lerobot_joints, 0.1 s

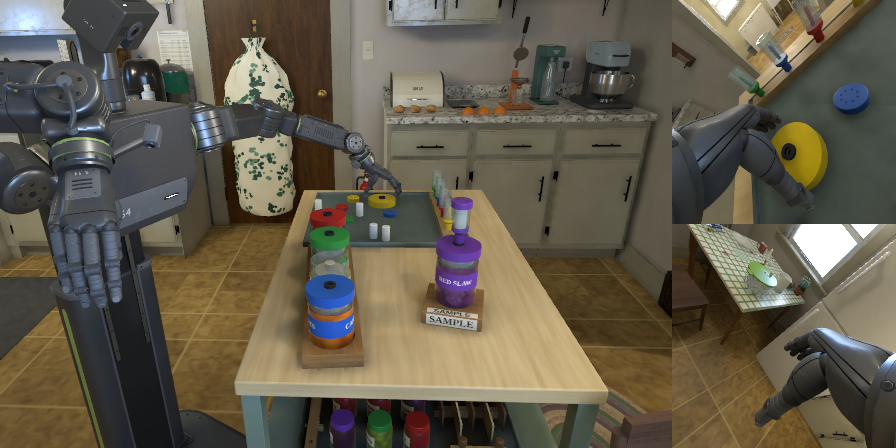R joints 156 54 -140 117 86 -81 88, 478 -307 1185, 0 0 -100, 79 -62 0, 81, tips 13 -10 103, 18 89 104, 3 90 105, -11 90 102, -24 88 86. L joints 103 108 -125 60 114 -33 -25, 247 778 891, -1 0 -100, -83 -56 0, 81, tips 12 16 101, 18 -95 101, 3 -95 102, -10 -97 98, -23 -87 86. Torso joints 746. Base. Camera 957 -577 1447, -51 77 -39, 84 54 -2
{"right_j1.pos": 156.1, "right_j2.pos": 54.2, "right_j3.pos": -140.2, "right_j4.pos": 117.4, "right_j5.pos": 86.3, "right_j6.pos": -81.2, "right_j7.pos": 88.3, "right_grip.pos": 100, "right_thumb_x.pos": 12.5, "right_thumb_y.pos": -10.4, "right_thumb_z.pos": 103.3, "right_index_x.pos": 17.7, "right_index_y.pos": 89.0, "right_index_z.pos": 104.3, "right_middle_x.pos": 3.3, "right_middle_y.pos": 89.6, "right_middle_z.pos": 105.3, "right_ring_x.pos": -10.5, "right_ring_y.pos": 89.9, "right_ring_z.pos": 102.2, "right_little_x.pos": -23.7, "right_little_y.pos": 87.9, "right_little_z.pos": 85.8, "left_j1.pos": 102.8, "left_j2.pos": 108.3, "left_j3.pos": -125.2, "left_j4.pos": 60.1, "left_j5.pos": 113.7, "left_j6.pos": -32.9, "left_j7.pos": -24.9, "left_grip.pos": 100, "left_thumb_x.pos": 12.3, "left_thumb_y.pos": 15.6, "left_thumb_z.pos": 100.6, "left_index_x.pos": 17.8, "left_index_y.pos": -95.2, "left_index_z.pos": 101.3, "left_middle_x.pos": 3.0, "left_middle_y.pos": -95.3, "left_middle_z.pos": 102.3, "left_ring_x.pos": -10.3, "left_ring_y.pos": -96.9, "left_ring_z.pos": 98.2, "left_little_x.pos": -23.0, "left_little_y.pos": -87.4, "left_little_z.pos": 85.9, "t1.pos": 746.1, "forward.pos": 0.0, "left.pos": 0.0, "turn_left.pos": 0.0}

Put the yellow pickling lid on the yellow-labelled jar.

{"right_j1.pos": 156.1, "right_j2.pos": 54.2, "right_j3.pos": -140.2, "right_j4.pos": 117.4, "right_j5.pos": 86.3, "right_j6.pos": -81.2, "right_j7.pos": 88.3, "right_grip.pos": 100, "right_thumb_x.pos": 12.5, "right_thumb_y.pos": -10.3, "right_thumb_z.pos": 103.3, "right_index_x.pos": 17.8, "right_index_y.pos": 89.0, "right_index_z.pos": 104.3, "right_middle_x.pos": 3.3, "right_middle_y.pos": 89.6, "right_middle_z.pos": 105.3, "right_ring_x.pos": -10.6, "right_ring_y.pos": 89.9, "right_ring_z.pos": 102.2, "right_little_x.pos": -23.7, "right_little_y.pos": 87.8, "right_little_z.pos": 85.8, "left_j1.pos": 106.2, "left_j2.pos": 107.3, "left_j3.pos": -130.9, "left_j4.pos": 58.2, "left_j5.pos": 117.0, "left_j6.pos": -31.1, "left_j7.pos": -27.6, "left_grip.pos": 100, "left_thumb_x.pos": 12.3, "left_thumb_y.pos": 12.3, "left_thumb_z.pos": 102.2, "left_index_x.pos": 17.8, "left_index_y.pos": -87.2, "left_index_z.pos": 105.3, "left_middle_x.pos": 3.0, "left_middle_y.pos": -90.3, "left_middle_z.pos": 105.3, "left_ring_x.pos": -10.3, "left_ring_y.pos": -91.9, "left_ring_z.pos": 101.1, "left_little_x.pos": -23.0, "left_little_y.pos": -83.4, "left_little_z.pos": 87.9, "t1.pos": 746.2, "forward.pos": 0.0, "left.pos": 0.0, "turn_left.pos": 0.0}
